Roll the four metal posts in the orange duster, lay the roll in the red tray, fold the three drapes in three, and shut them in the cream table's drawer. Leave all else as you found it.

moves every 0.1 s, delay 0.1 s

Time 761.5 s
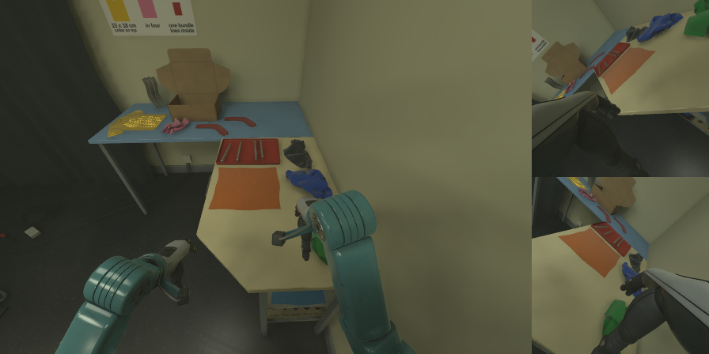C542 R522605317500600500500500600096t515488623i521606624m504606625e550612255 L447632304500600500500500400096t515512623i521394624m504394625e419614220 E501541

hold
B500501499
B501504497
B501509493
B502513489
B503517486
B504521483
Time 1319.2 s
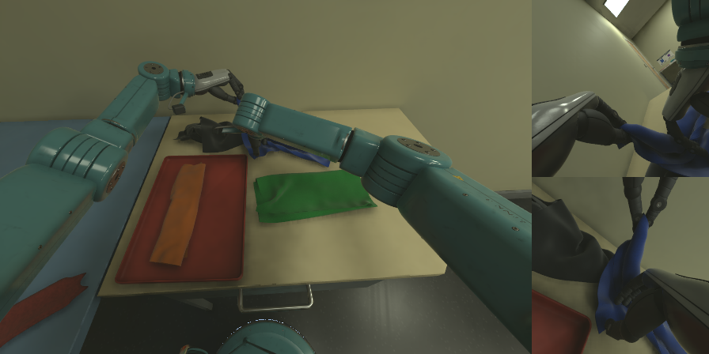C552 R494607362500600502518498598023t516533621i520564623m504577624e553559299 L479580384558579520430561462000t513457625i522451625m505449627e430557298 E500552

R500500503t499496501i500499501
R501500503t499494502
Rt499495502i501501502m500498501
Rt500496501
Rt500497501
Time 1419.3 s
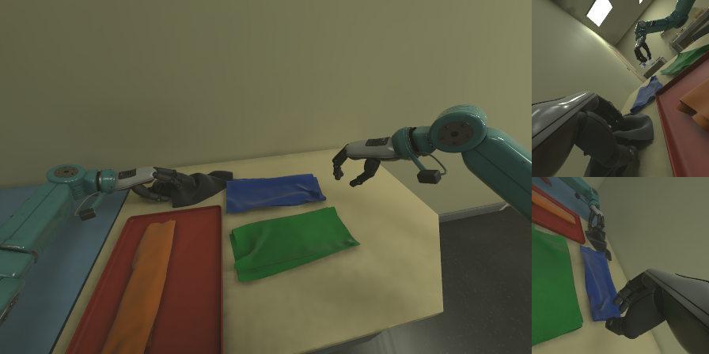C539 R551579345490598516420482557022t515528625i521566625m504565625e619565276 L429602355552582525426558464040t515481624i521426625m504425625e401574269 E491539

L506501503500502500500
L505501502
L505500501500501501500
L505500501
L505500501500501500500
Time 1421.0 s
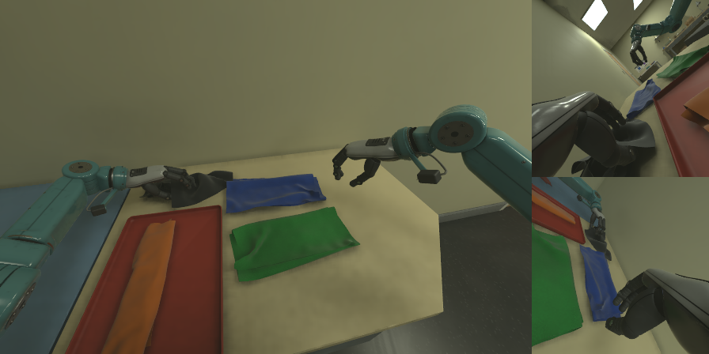C539 R551579345490598516420482557022t515528625i521566625m504565625e619565276 L435601355553582522424557469040t515481624i521426625m504425625e404574271 E491539

L500498497
L501498497500501500500
L501498497500501500500
hold
L500500500
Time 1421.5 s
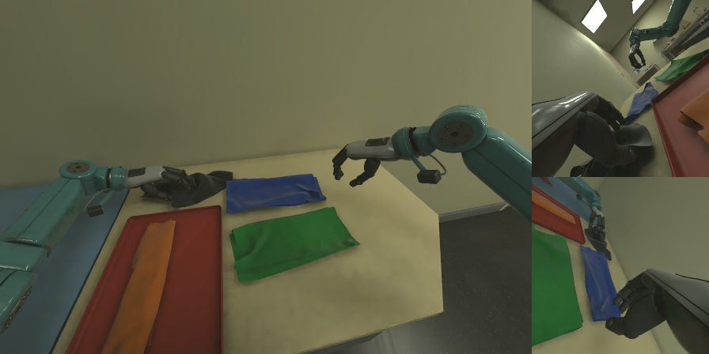C539 R551579345490598516420482557022t515528625i521566625m504565625e619565276 L435600353554582521424558471040t515481624i521426625m504425625e403574271 E491539

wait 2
L500500500t500496500i500502500m500503500
L499501499t500494500i500504500m500505500
L498501499i500504500m500505500
L498501499t500495500i500504500m500505500
L498501499t500496500i500504500m500505500
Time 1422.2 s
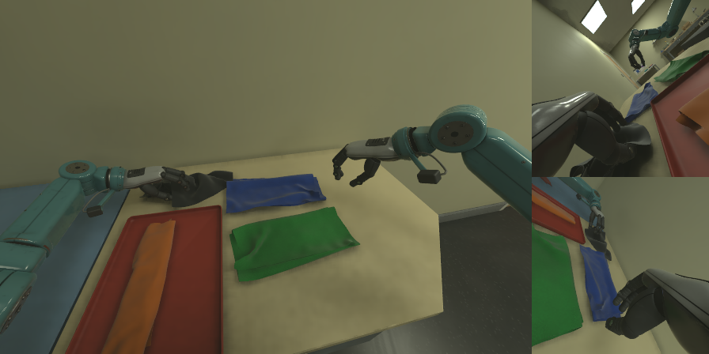C539 R551579345490598516420482557022t515528625i521566625m504565625e619565276 L435601353554582521424558471031t515476624i521429625m504430625e403574271 E491539

L498501499t500496500i500504500m500505500
L498501499t500496500i500504500m500505500
L498501499t500496500i500504500m500505500
L498502498t500496500i500504500m500505500
L498502498499500500500t500496500i500504500m500505500
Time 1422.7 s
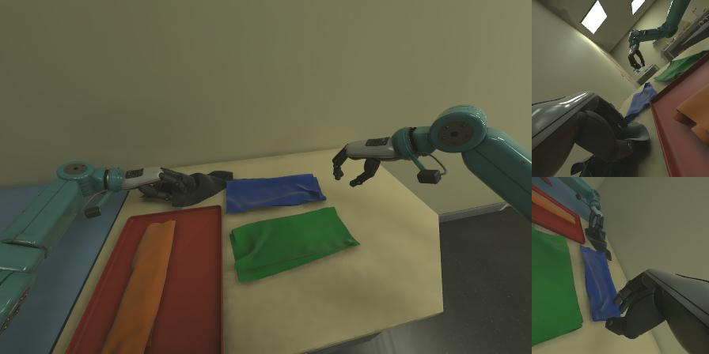C539 R551579345490598516420482557022t515528625i521566625m504565625e619565276 L434601353554582521424558471019t515470624i521435625m504437625e403575270 E491539

L498501499t500496500i500505500m500505500
L498501499t500496500i500505500m500505500
L498501499t500496500i500505500m500505500
L498501499t500496500i500505500m500506500
L498501499t500495500i500505500m500506500
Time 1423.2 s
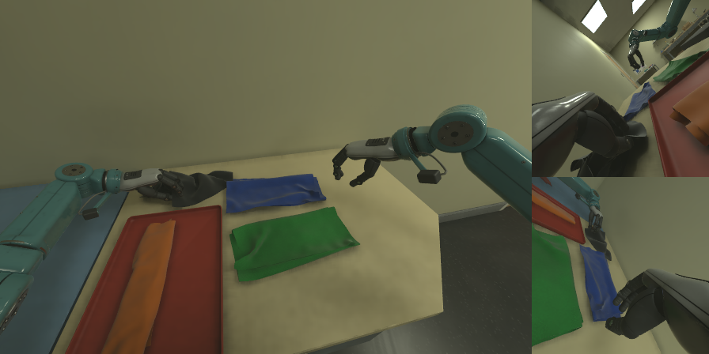C539 R551579345490598516420482557022t515528625i521566625m504565625e619565276 L433602352554582520424557470004t516464624i521443625m504446626e402575270 E491539

L498501499t499495500i500505500m500506500
L498501499t499495500i500505500m500506500
L498501499t500494500i500506499m500505499
Li500507499
Lt500495498i500504499
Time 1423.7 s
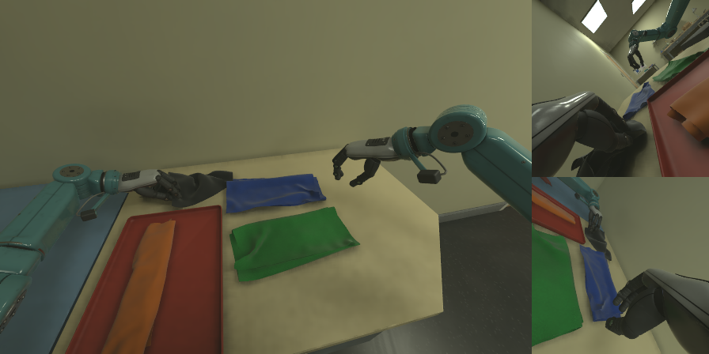C539 R551579345490598516420482557022t515528625i521566625m504565625e619565276 L432602351554582520424557470000t515462626i521446626m504450627e402575270 E491539

Lt501487495i499508497m501506497
Lt502479492i498513495m501508496
Lt502474490i498515494m501509495
hold
hold
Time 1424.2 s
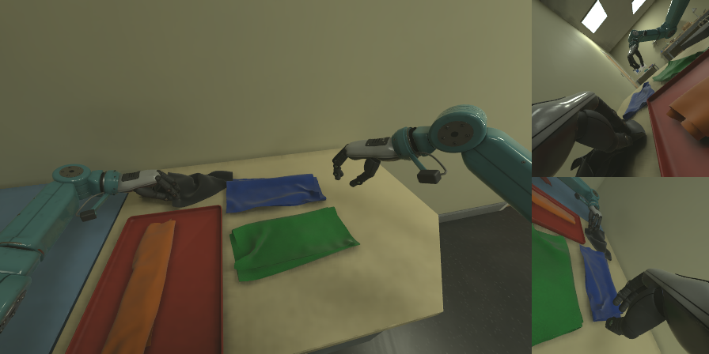C539 R551579345490598516420482557022t515528625i521566625m504565625e619565276 L432602351554582520424557470000t514462626i519449626m504452626e402575270 E491539

hold
L501497501500499500500
L501493501
L502489501499498501500
L503485501499497501500e491498495
L503484502499497500500
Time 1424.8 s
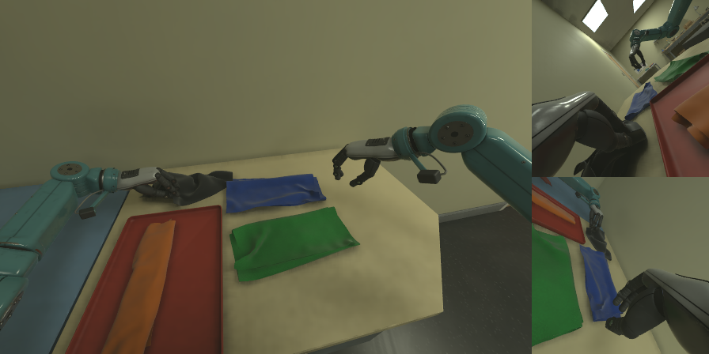C539 R551579345490598516420482557022t515528625i521566625m504565625e619565276 L433599352552583521424556468000t514462626i519449626m504452626e400575268 E491539

L502484502499497500500
L503484502499497500500
L503484502499497500500
L503482503499496500500
L503480503498495500500
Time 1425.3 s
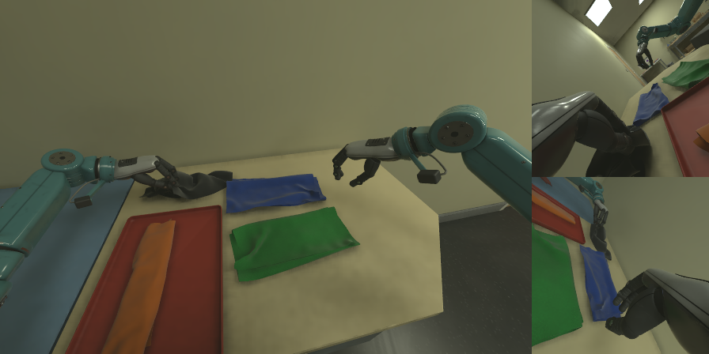C539 R551579345490598516420482557022t515528625i521566625m504565625e619565276 L434589353551583522426555461000t514462626i519449626m504452626e397573267 E491539

L504478503497494500500
L504477504497494500500
L504477504497495499500
L504478504497495499500
L504478504497494500500
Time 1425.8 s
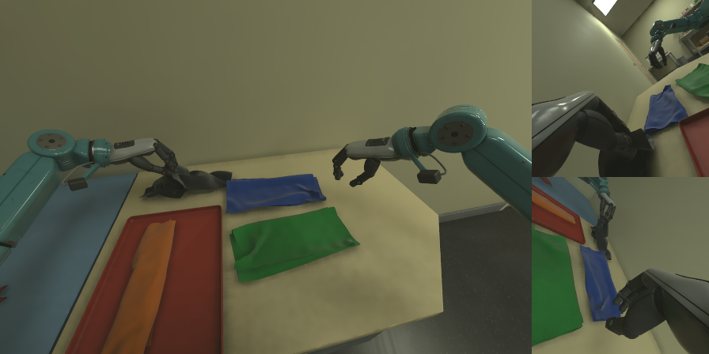C539 R551579345490598516420482557022t515528625i521566625m504565625e619565276 L436578355549584522430554452000t514462625i519449626m504452626e395569267 E491539

L505477504497494500500
L504477504496494499500e496487502
L504477504496494499500
L503477502497494499500
L503477501497494499500
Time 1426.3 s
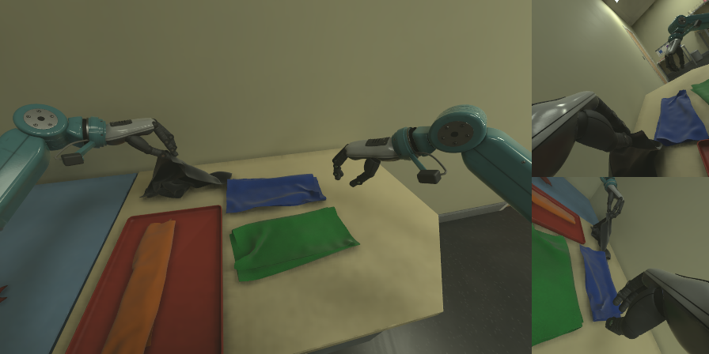C539 R551579345490598516420482557022t515528625i521566625m504565625e619565276 L438566357547585522437550441000t514462625i519449626m504452626e394563269 E491539

L502478499497493498500
L502477498498492498500
L502477498498492498500
L502477498497493498500
L502477498497493498500
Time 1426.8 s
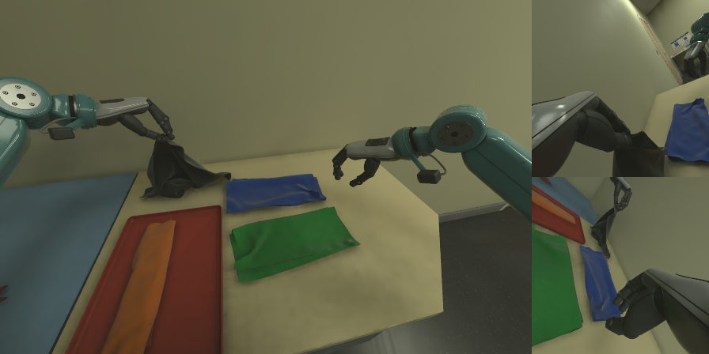C539 R551579345490598516420482557022t515528625i521566625m504565625e619565276 L439554357547585524447549431000t514462625i519449626m504452626e391558268 E491539

L501477497497493498500
L501476497498492498500
L501478498498492498500
L501482498498494498500
L501487498499496498500e497491499
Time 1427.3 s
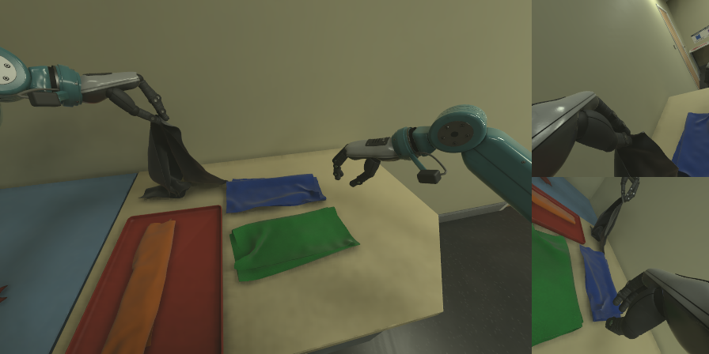C539 R551579345490598516420482557022t515528625i521566625m504565625e619565276 L440542356547584527459547422000t514462625i519449626m504452626e390553268 E491539

L501493499
hold
hold
hold
hold
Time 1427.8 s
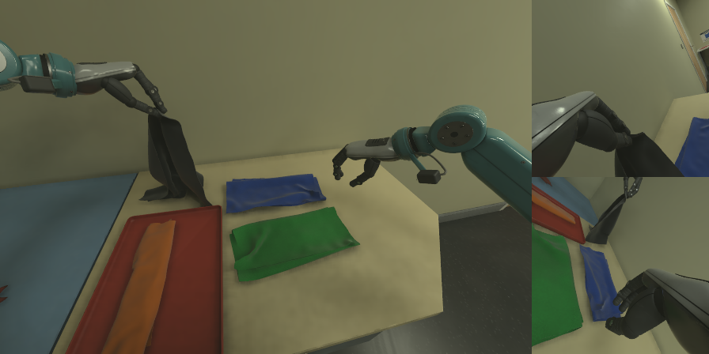C539 R551579345490598516420482557022t515528625i521566625m504565625e619565276 L440540355547584527462547421000t514462625i519449626m504452626e389551267 E491539

hold
hold
hold
hold
hold
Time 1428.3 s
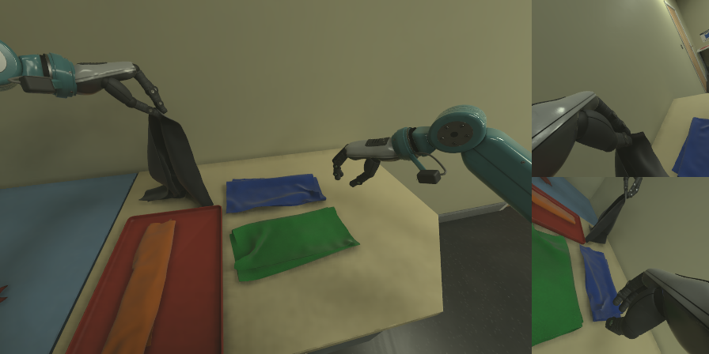C539 R551579345490598516420482557022t515528625i521566625m504565625e619565276 L440540355547584527462548421000t514462625i519449626m504452626e389551267 E491539

hold
hold
R500499500 L500499500
R500496500 L500496500
R500491499e497495500 L500490499e505494501
